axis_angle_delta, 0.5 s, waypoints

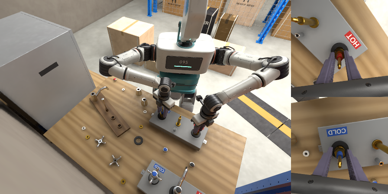R 348 -97 78, 0 1 -100, 67 75 0, 38. L 446 111 87, 0 0 -100, -54 84 0, 25. Base. Camera 863 -117 870, -62 -10 -78, -13 99 -3

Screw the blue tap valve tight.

right position: 0.0 0.0 0.0; rotation: 0.00 -0.01 1.00 63.7
left position: 0.0 0.0 0.0; rotation: 0.00 0.00 -1.00 63.6; gripper: 1.5
